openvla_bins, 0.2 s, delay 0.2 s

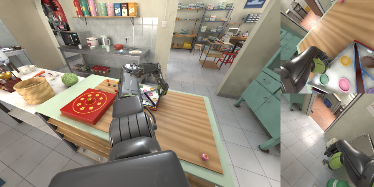R 342 543 -186, 0 79 61, 100 5 -6, 15, tips 15 32 125, 21 62 125, 4 62 125, -12 62 122, -27 64 109. L 164 10 790, -14 75 65, -82 -45 34, 0, tips 15 -40 124, 23 -55 126, 4 -52 125, -12 -48 121, -27 -51 109. Base. Head 80 37. Camera 546, 0 -79 -61

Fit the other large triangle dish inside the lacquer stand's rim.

128 128 128 128 128 128 39 128 128 128 128 128 128 128 128 128 128 128 128 128 128 128 123 126 129 128 128 128 0 128 128 128 128 129 127 128 128 128 128 128 128 128 128 128 128 128 128 128 128
